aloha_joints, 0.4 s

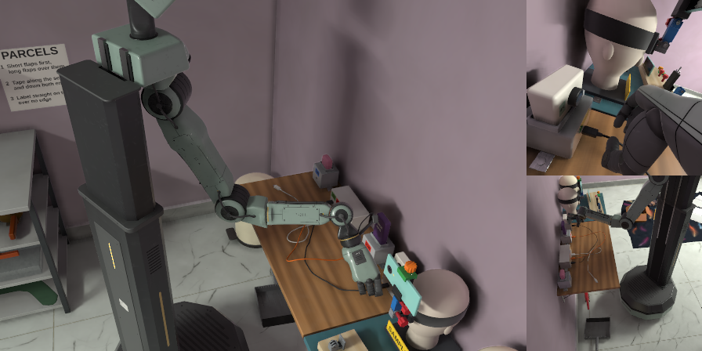R joints 56 20 77 -33 -71 81, 360 -590 37, 22 -21 -95, -61 -79 3, 9, tips 22 36 129, 24 77 131, 8 52 89, -13 48 79. Torso joints 672. Base. Camera -644 -1002 1244, 60 53 -60, 67 -74 2
[0.982, 0.355, 1.345, -0.578, -1.231, 1.410, 0.08, 0.022, 0.036, 0.129, 0.024, 0.077, 0.131, 0.008, 0.052, 0.089, -0.013, 0.048, 0.079, 0.672, 0.000, 0.000, 0.000]

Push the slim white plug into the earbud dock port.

[0.982, 0.355, 1.348, -0.578, -1.234, 1.408, 0.08, 0.022, 0.036, 0.128, 0.024, 0.076, 0.131, 0.008, 0.053, 0.089, -0.013, 0.048, 0.079, 0.672, 0.000, 0.000, 0.000]
